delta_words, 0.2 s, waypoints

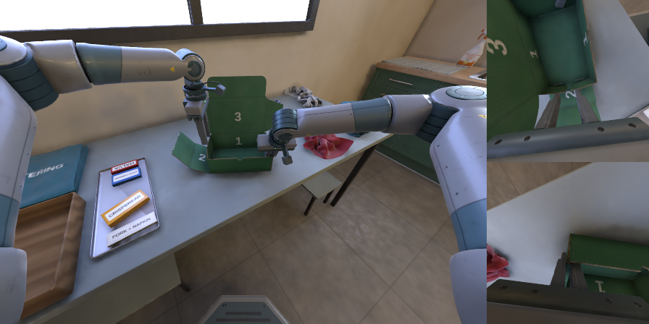R 109 459 523, -3 88 48, -100 0 -6, 9. L -150 372 538, 1 100 6, -2 6 -100, 38. Base. Head 0 43. Camera 498, 0 68 73, 100 0 0

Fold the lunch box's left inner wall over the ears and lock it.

R right 1 down 10 tipaway 0 close 9 L left 30 up 39 near 11 tipaway 15 cw 22 tipright 2 close 5 B500500500
